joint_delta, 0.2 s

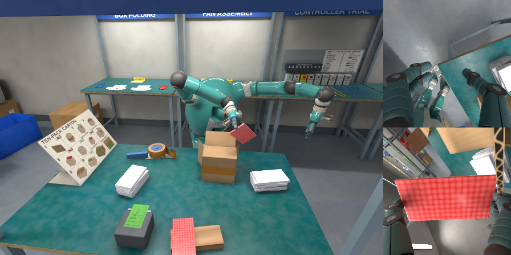R joints 151 62 -116 128 40 -76 -20, 600 -128 268, 92 -6 -40, -24 71 -66, 126, tips 0 -88 138, 12 88 138, -12 88 138. L joints 121 59 -79 53 104 -102 148, 635 285 202, -9 -5 -99, 58 -82 -1, 59, tips 0 39 146, 12 -38 147, -12 -38 147. Torso joints 374. Base. Camera 1326 -672 765, -83 31 -46, 35 94 -1

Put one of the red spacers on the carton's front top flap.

R484509500519426541394500t500510505i500492504m500491504 L500500500500500500500499t500500500i500500500m500501500
